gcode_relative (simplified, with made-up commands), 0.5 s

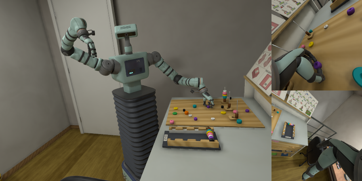R 339 -422 513, 0 0 -100, 100 0 0, 81, tips 13 -10 103, 18 89 104, 3 90 105. L 536 317 13, 0 0 -100, -100 1 0, 14, tips 14 -21 91, 14 -58 92, 5 -37 62. Base. Camera 1289 -704 565, -84 47 -29, 52 85 -13

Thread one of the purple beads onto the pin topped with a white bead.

T2 G91 G1 X-0.2 Y0.4 Z-0.9 A0.0 B0.0 C0.0 S7.5
T2 M100 (thumb) -0.8 1.5 -1.5
T2 M100 (index) 0.6 1.9 -2.3
T2 M100 (middle) -0.2 0.1 -3.7
